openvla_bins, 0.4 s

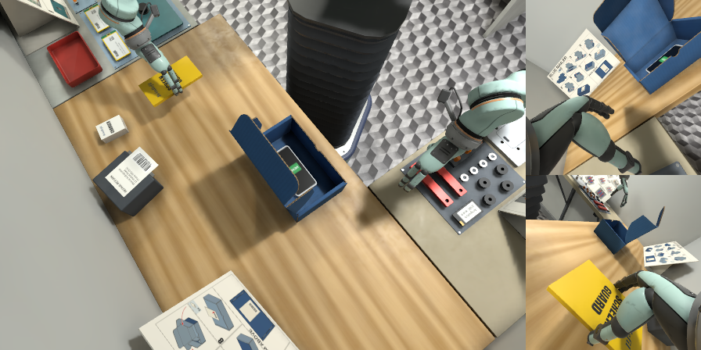R -255 -262 902, 6 33 94, 60 74 -30, 76, tips 13 -3 105, 17 86 105, 3 86 105. L 342 -10 734, 5 32 95, 69 -69 20, 80, tips 13 7 104, 18 -86 105, 4 -86 105. Base. Camera 841, -5 -32 -95

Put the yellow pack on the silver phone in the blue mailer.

147 129 108 130 140 163 195 128 128 128 128 128 128 128 128 128 128 128 128 128 128 128 255 128 128 128 128 128 128 128 128 128 128 128 128
